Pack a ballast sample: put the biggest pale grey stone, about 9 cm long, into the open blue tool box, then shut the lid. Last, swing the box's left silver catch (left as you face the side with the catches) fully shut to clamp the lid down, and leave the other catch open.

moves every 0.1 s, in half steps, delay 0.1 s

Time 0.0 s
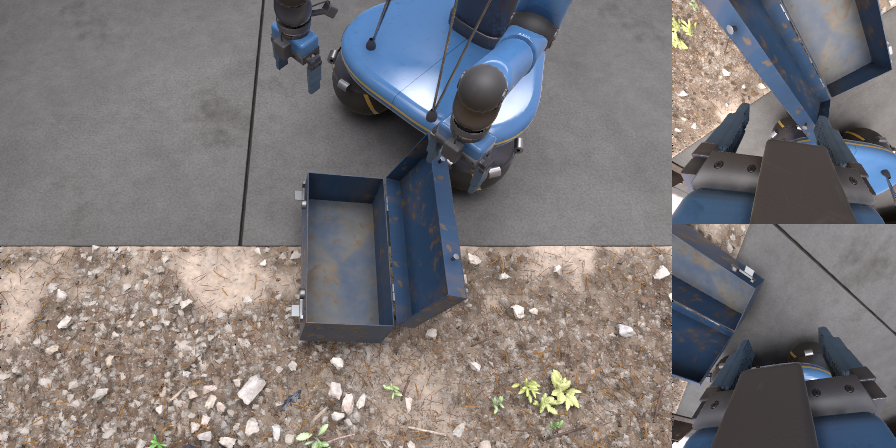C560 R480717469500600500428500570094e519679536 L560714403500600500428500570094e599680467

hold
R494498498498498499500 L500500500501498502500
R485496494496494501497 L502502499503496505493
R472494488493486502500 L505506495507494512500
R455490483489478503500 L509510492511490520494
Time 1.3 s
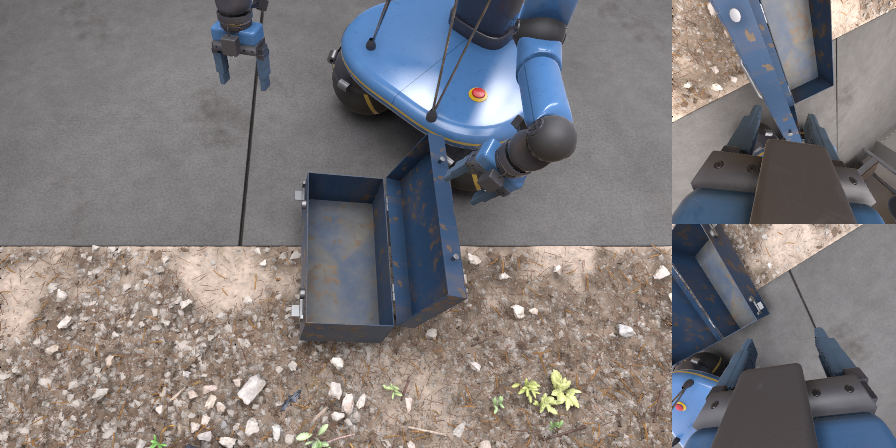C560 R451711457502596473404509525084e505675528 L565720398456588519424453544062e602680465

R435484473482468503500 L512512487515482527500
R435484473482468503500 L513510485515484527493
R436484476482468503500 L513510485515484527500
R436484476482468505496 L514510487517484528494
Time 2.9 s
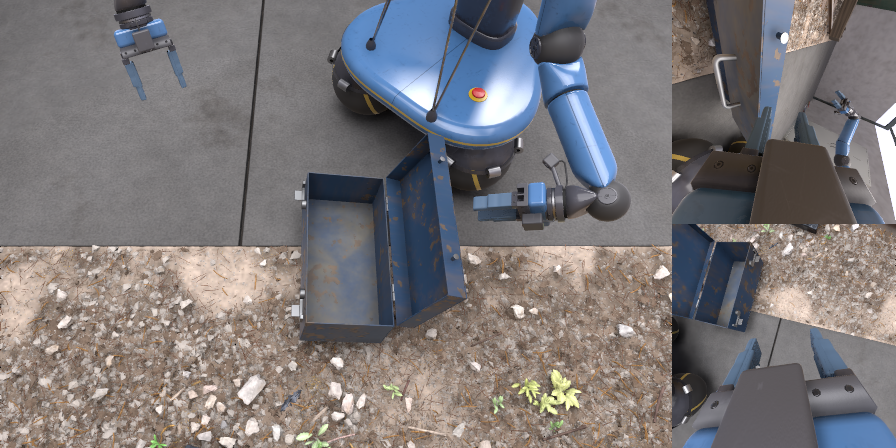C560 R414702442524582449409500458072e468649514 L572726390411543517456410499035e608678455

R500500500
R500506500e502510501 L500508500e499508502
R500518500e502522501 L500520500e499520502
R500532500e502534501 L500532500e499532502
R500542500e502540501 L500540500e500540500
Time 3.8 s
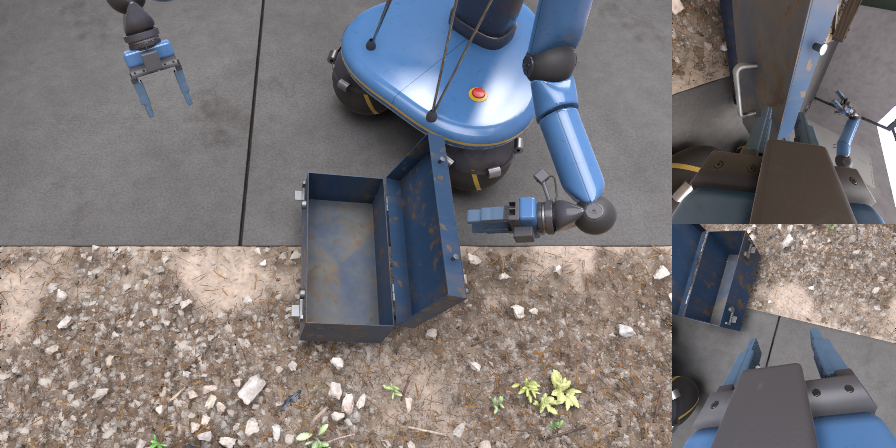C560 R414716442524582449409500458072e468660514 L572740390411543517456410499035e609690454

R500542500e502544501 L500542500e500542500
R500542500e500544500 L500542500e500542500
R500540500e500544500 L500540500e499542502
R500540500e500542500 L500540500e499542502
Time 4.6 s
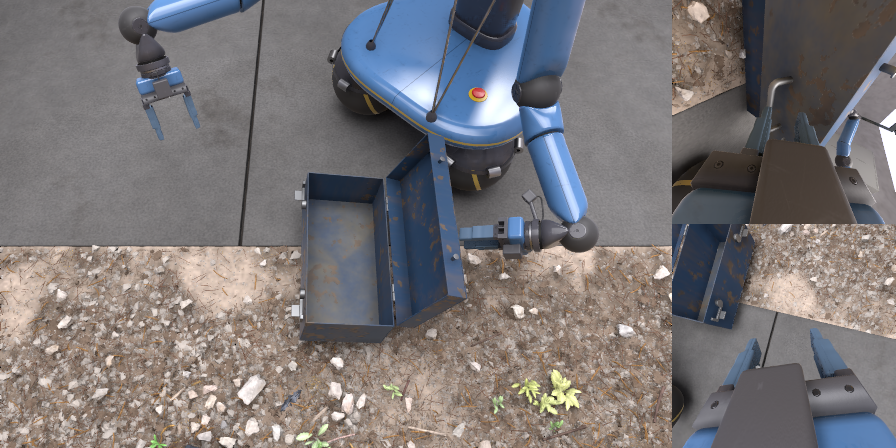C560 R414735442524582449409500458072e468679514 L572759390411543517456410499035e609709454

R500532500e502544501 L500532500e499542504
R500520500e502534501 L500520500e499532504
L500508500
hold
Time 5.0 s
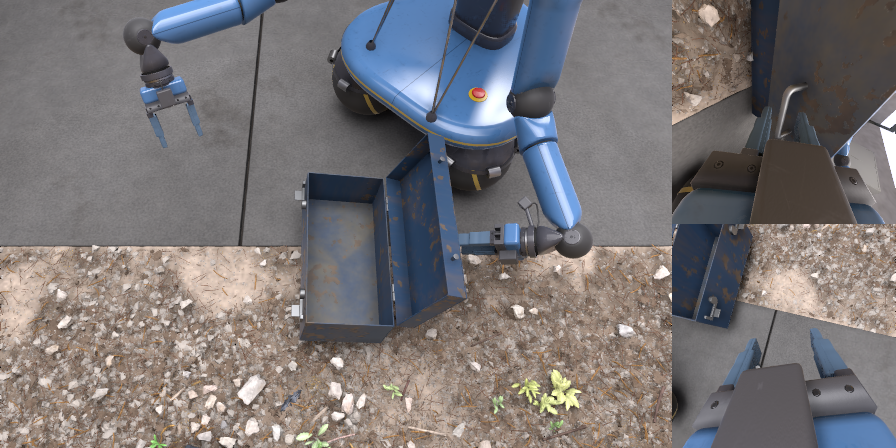C560 R414741442524582449409500458072e468688514 L572765390411543517456410499035e608717455

hold
hold
R500502500
hold
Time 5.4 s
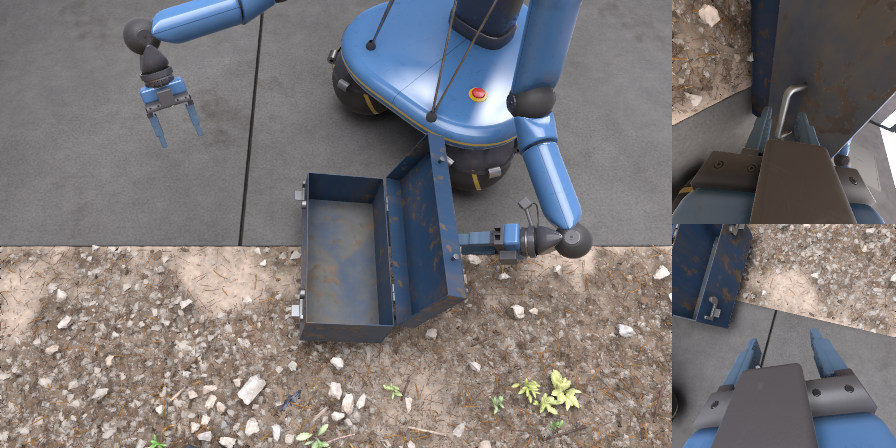C560 R414741442524582449409500458072e468688514 L572765390411543517456410499035e608717455

L495502503
L489506503
L480510505
L473512507
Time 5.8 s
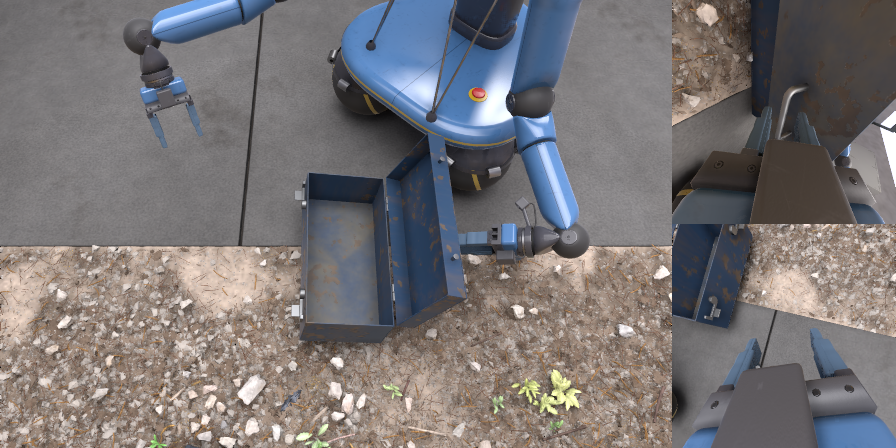C560 R414741442524582449409500458072e468688514 L571766390411543517456410499035e608717455

L466514509499500502500
L462516510
L465516507
L469514506
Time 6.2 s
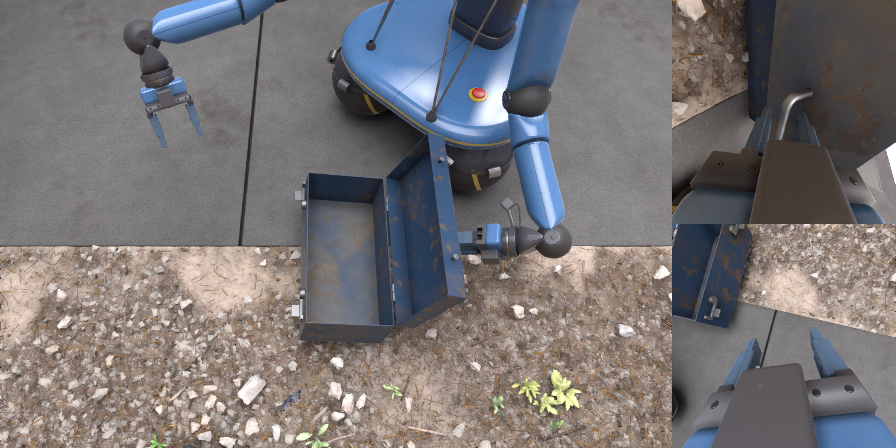C560 R414741442524582449409500458072e468688514 L563769392411542517457410499035e607718457

L477510506499500502500
L486506504
hold
hold
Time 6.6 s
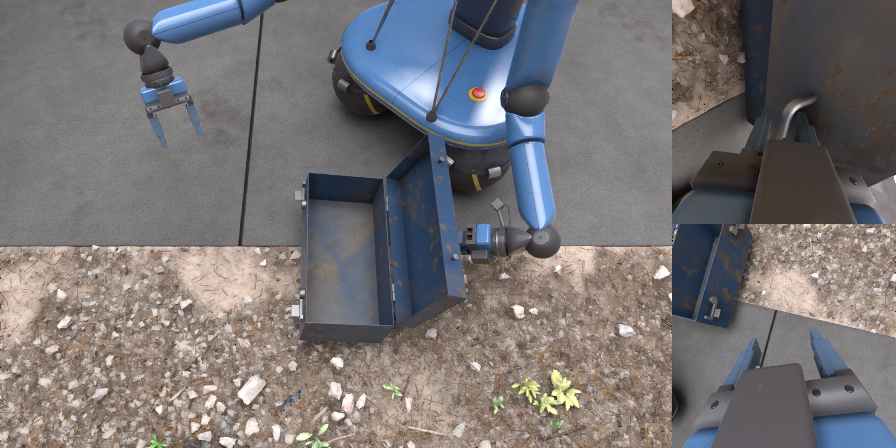C560 R414741442524582449409500458072e468688514 L559771393411541517458409500035e606718457

L498502501500500500465
hold
hold
hold
hold
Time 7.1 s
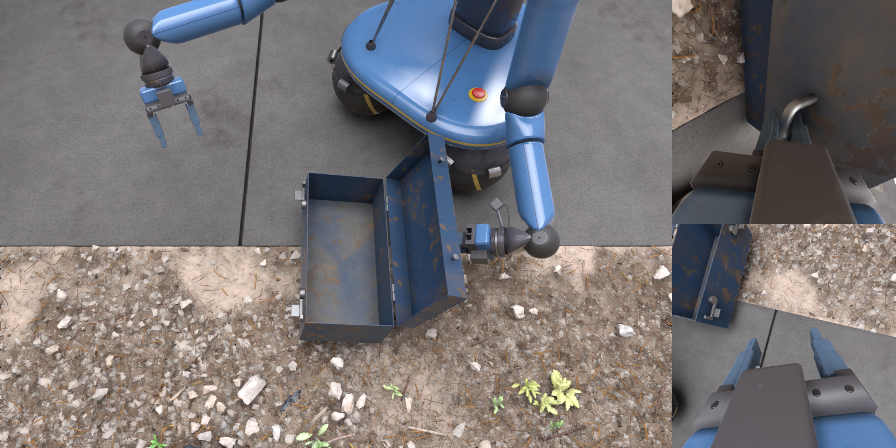C560 R413741442524582449409500458072e468688514 L559771393410541517458409500016e605718457

R500500500 L500502500
L500502500502500499500
hold
hold
L498496499
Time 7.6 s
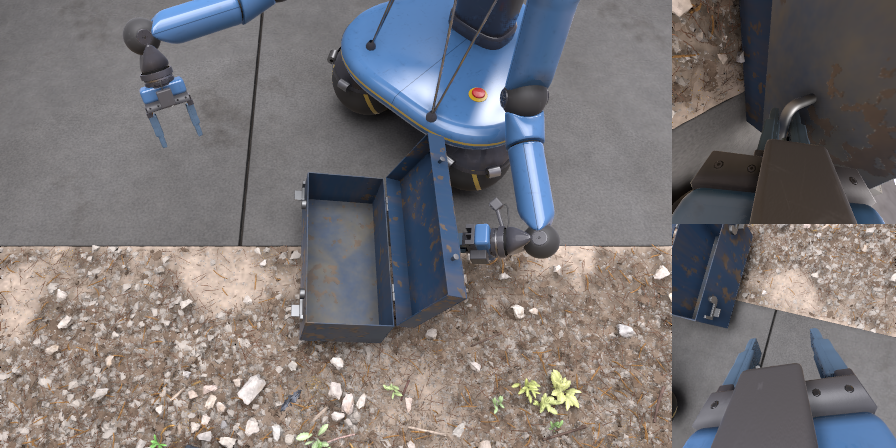C560 R414741442524582449409500458072e468688514 L558771393411541517458409499016e605718457

L494490500500500500500
L485480500
L478470498499500502500
R500500500 L468462497499500504500
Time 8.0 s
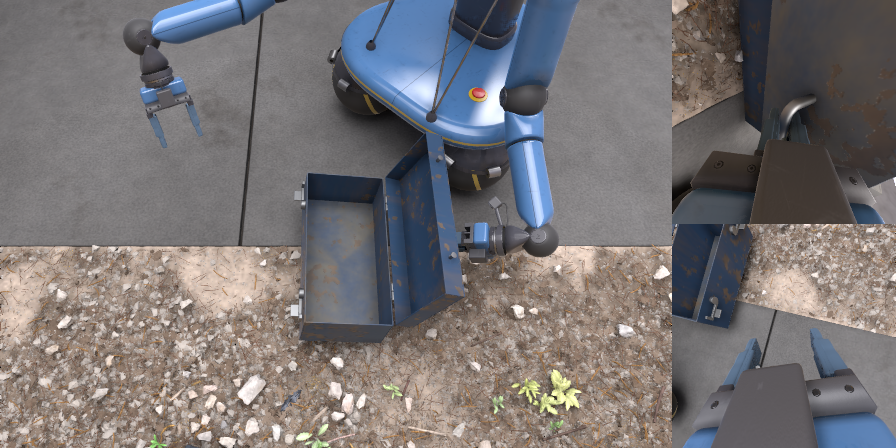C560 R414741442524582449409500458072e468688514 L557769393411542517457410499016e605718458

L459456497
L451454497501498504500
L443456496
L436464498503496505500
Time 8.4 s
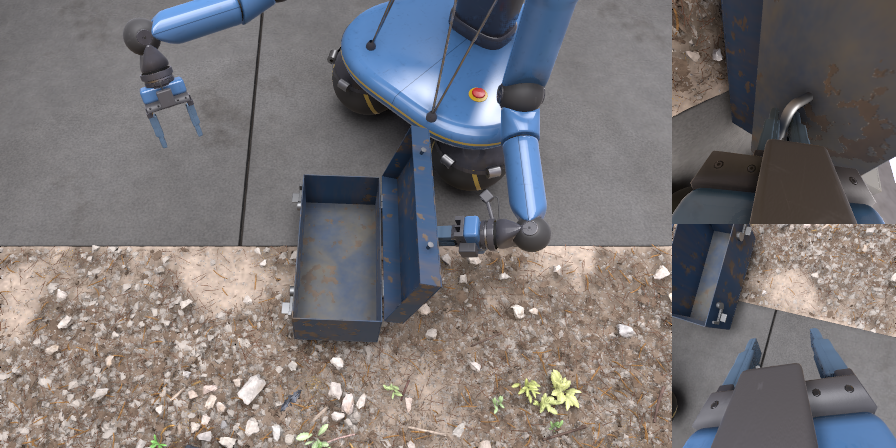C560 R414741442524582449409500458072e468688514 L549761393410541518459409500016e604719460

L431472501
R500500500 L431478501501500504500
L431480501
L433482502
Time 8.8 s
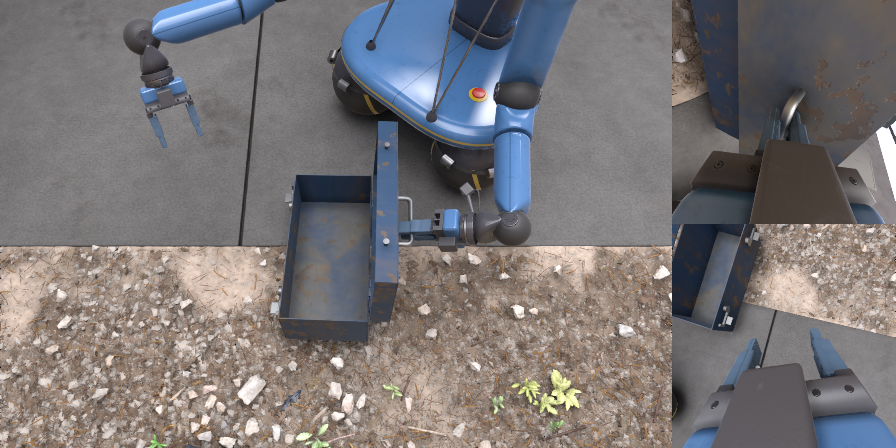C560 R414741442524582449409500458072e468688514 L536753392409538517461408500015e602718460

L437482501504498501500
L442478500
L448462500
R500494500 L454440495503498503500
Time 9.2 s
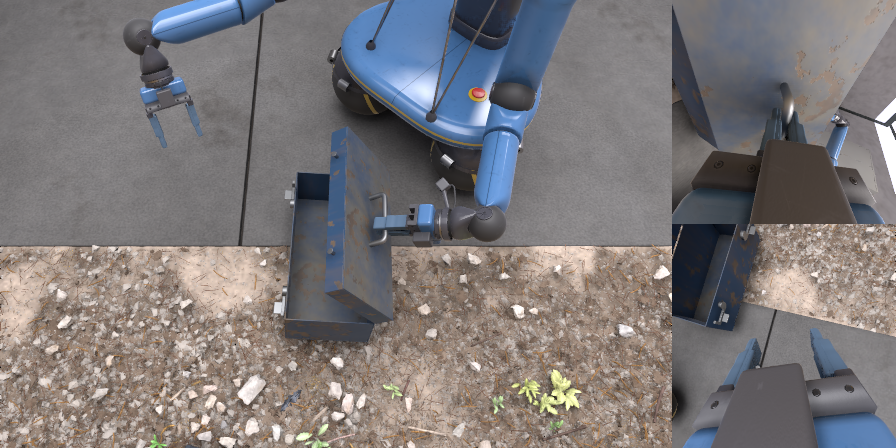C560 R413741443524582449409501459072e468688514 L522750393409538518461408501012e599718459

R502496501 L457436492
R502498501 L455434491
L454428495
L449430498
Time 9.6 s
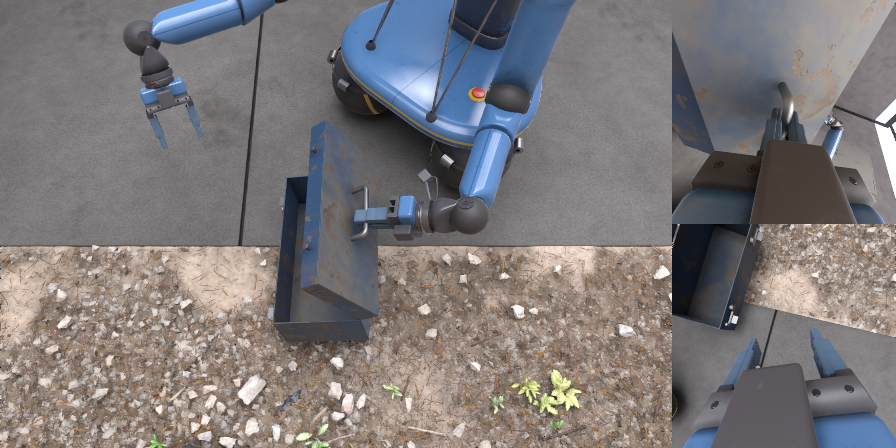C560 R414741442524582449409501458072e468688514 L513742392409539517461408502012e596717456

L445434497
L443438496
L441442496
L439444495
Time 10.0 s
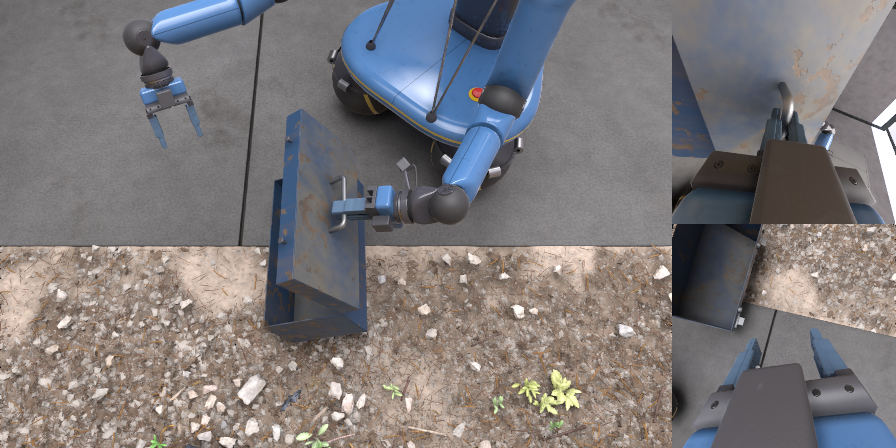C560 R413741442524582449409501458072e468688514 L500732392409539517460408499012e592716452

L439446495
L445444497
L451440498498500506500
L460432503494500507500
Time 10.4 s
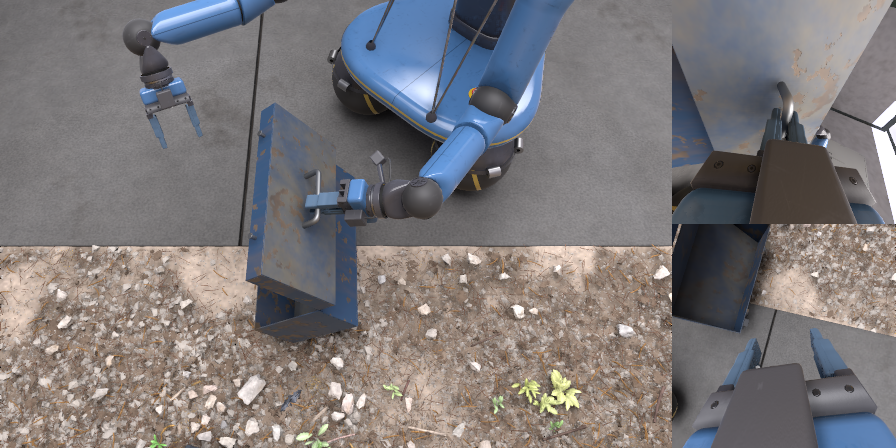C560 R413741442524583449409501458072e468688514 L487727392410539517460408499012e585714448

L470424504494500507500
L480416505494500507500
L490418507494498507500
L496428499494496507500
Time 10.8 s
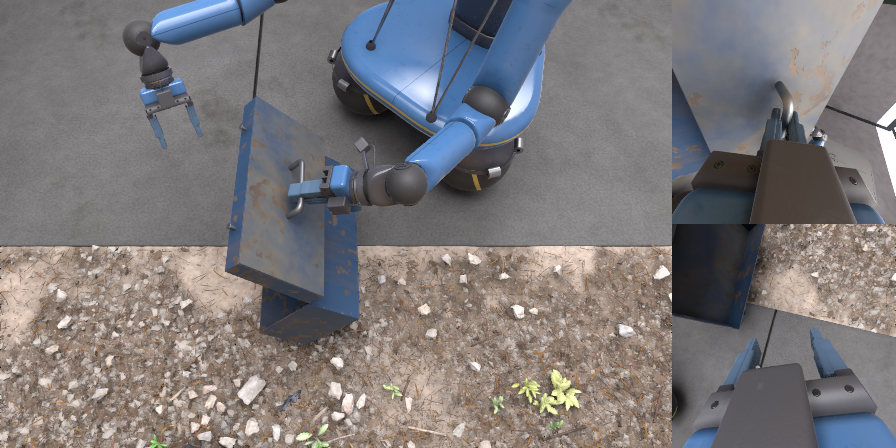C560 R413741442524582449409501458072e468688514 L480717393410540515460408504012e581712446

L499436487494492507500
L500442471493486504500
L502448457493482502500
L502456440495478503500
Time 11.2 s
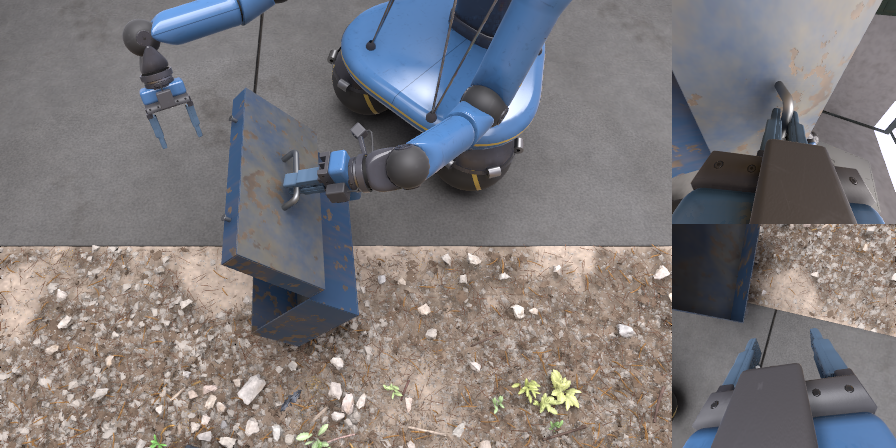C560 R413742442524582449409501458072e468688514 L479708390408539507461408505012e580711445

L503462430497474503500
L505464424498472501500
L503464422497472503500
L503462422497472503500
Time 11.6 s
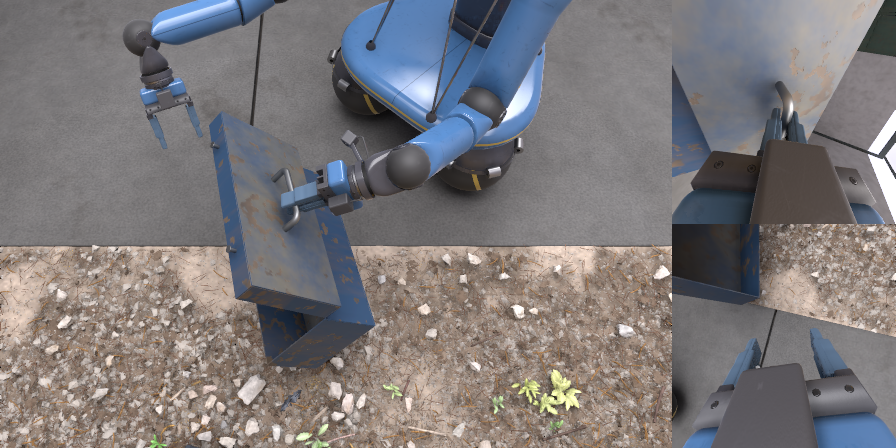C560 R413742442524583449409501458072e468688514 L479704375409540488459409499012e578709441

L503464424497472503500
L503462424496472505500
L503460422497472503500
L505460423497472503500
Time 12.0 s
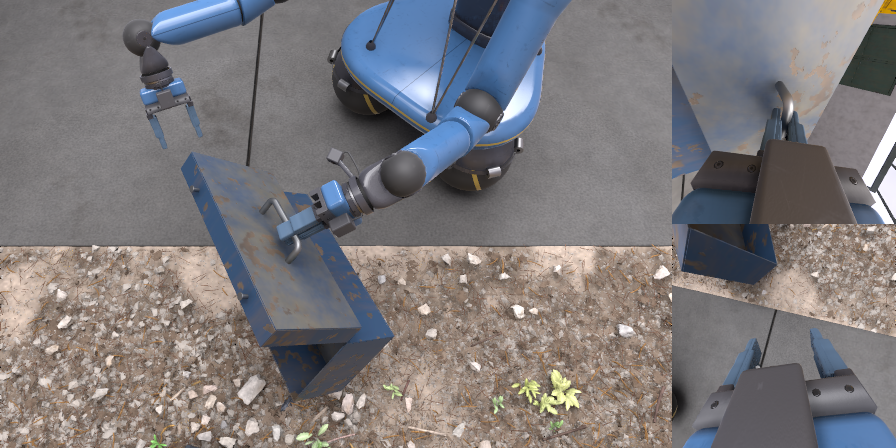C560 R413742442524583449409501458072e468688514 L479702358414540468461409490012e575706437

L505458423497474503500
L505460423497472503500
L505456423495472503500
L507456425495472503500
